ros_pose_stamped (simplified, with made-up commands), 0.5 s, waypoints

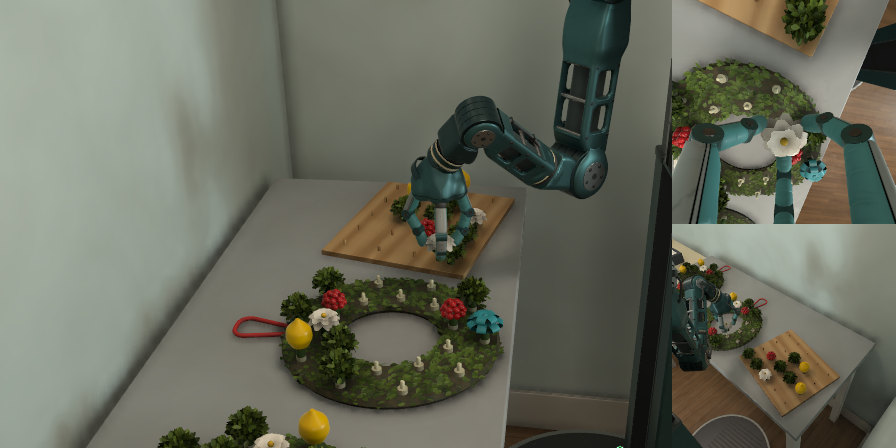R 337 122 979, 0 -1 -100, -90 45 0, 44, tips 0 -30 152, 27 15 152, -26 15 152. Base. Camera 331 1445 1695, 12 -88 -45, -99 -10 -7
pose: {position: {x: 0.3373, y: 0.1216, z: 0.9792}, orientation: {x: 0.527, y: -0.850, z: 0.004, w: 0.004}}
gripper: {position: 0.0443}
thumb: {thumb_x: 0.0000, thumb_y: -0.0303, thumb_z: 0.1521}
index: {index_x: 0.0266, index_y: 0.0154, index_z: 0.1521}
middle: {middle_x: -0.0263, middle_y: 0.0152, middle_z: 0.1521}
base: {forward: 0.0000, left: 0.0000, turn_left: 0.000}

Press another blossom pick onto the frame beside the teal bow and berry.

pose: {position: {x: 0.3265, y: 0.2811, z: 0.9783}, orientation: {x: 0.705, y: -0.709, z: 0.001, w: -0.001}}
gripper: {position: 0.0296}
thumb: {thumb_x: 0.0000, thumb_y: -0.0049, thumb_z: 0.1408}
index: {index_x: -0.0043, index_y: -0.0026, index_z: 0.1342}
middle: {middle_x: 0.0055, middle_y: -0.0031, middle_z: 0.1341}
base: {forward: -0.0001, left: 0.0000, turn_left: 0.000}
